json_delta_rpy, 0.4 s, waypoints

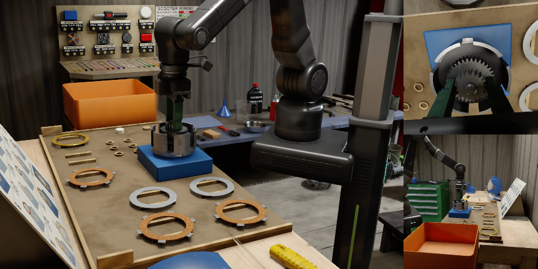R 287 392 1014, 0 0 -100, -77 63 0, 42. Base. Camera -251 1359 1357, 41 -86 -32, -90 -43 2

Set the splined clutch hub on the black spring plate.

{"arm": {"position": {"x": 0.4, "y": -0.1, "z": -0.5}, "grip": 0.52}}
